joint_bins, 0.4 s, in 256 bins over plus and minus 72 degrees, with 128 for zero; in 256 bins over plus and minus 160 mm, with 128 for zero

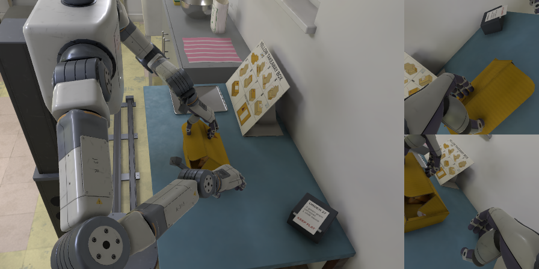R joints 8 73 -46 125 27 -23 33, 420 -228 983, 20 15 -97, 78 57 26, 39, tips 15 20 125, 21 74 125, 4 74 125, -12 75 122, -28 77 109. L joints 29 28 -67 124 11 -95 64, 386 43 967, -12 2 -99, -98 13 12, 60, tips 15 -9 124, 21 -85 125, 4 -84 125, -12 -85 122, -27 -87 109. Torso joints 865. Base. Camera 196 -827 1761, 17 73 -67, 99 -15 8

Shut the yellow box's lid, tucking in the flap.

128 128 128 128 128 128 128 103 128 128 128 128 128 128 128 128 128 128 128 128 128 128 128 115 135 111 130 81 146 144 159 128 128 128 127 128 128 128 128 128 128 128 128 128 128 128 128 128 128 128
